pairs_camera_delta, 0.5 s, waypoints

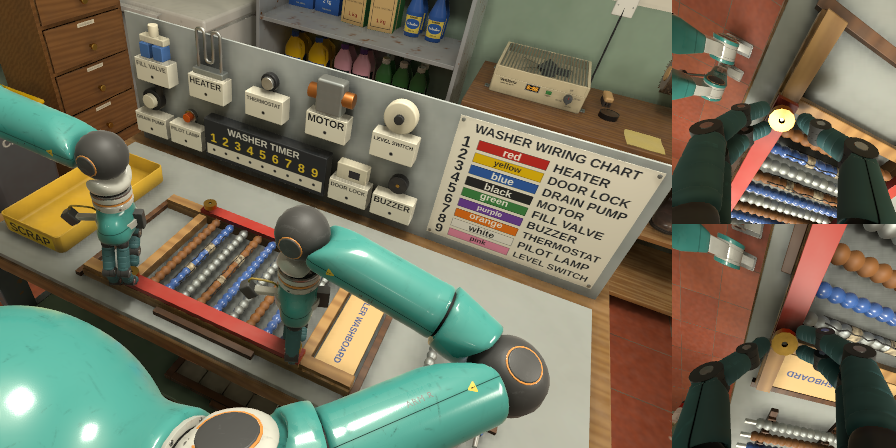R -67 191 766, -10 76 64, 3 -64 77, 26, tips 0 -23 146, 12 20 147, -12 20 147. L -364 78 849, -10 76 64, -2 -64 76, 26, tips 0 22 145, 12 -22 147, -12 -21 146. Base. Camera 710, 11 -76 -64

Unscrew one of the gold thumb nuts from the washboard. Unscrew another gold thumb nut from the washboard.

R: position x=-1 y=+0 z=+0 rotation rx=-7.2 ry=+52.3 rz=+43.8 grip=+6 thumb thumb_x=+0 thumb_y=-2 thumb_z=+0 index index_x=+0 index_y=+4 index_z=+0 middle middle_x=+0 middle_y=+4 middle_z=+0 | L: position x=+2 y=+1 z=-1 rotation rx=-7.1 ry=+52.3 rz=+44.3 grip=+4 thumb thumb_x=+0 thumb_y=+2 thumb_z=+0 index index_x=+0 index_y=-2 index_z=+0 middle middle_x=+0 middle_y=-3 middle_z=+0
